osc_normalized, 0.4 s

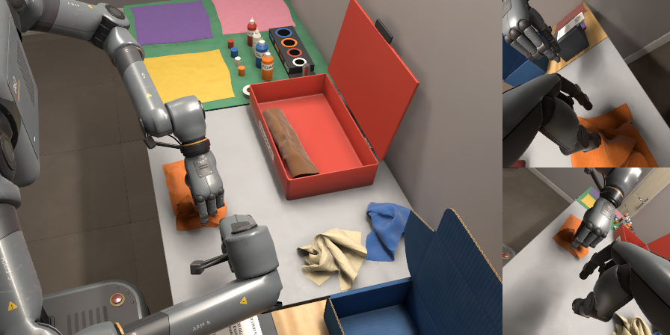R 441 -251 93, 2 9 -100, 12 99 9, 20, tips 17 21 124, 26 71 125, 6 44 75, -13 41 66. L 415 -79 40, 0 1 -100, -16 99 1, 24, tips 17 -19 124, 26 -74 125, 6 -44 75, -13 -41 67. Base. Camera 300 -844 971, 20 67 -72, 96 -28 1

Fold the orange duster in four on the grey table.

[0.000, 0.000, 0.000, 0.000, 0.000, 0.000, 0.59, 0.000, 0.000, 0.000, 0.000, 0.000, 0.000, 0.000, 0.000, 0.000, 0.000, 0.000, 0.000, -0.078, 0.065, 0.018, 0.000, 0.000, 0.000, 0.49, 0.000, 0.000, 0.000, 0.000, 0.000, 0.000, 0.000, 0.000, 0.000, 0.000, 0.000, 0.000, 0.000, 0.000, 0.000]
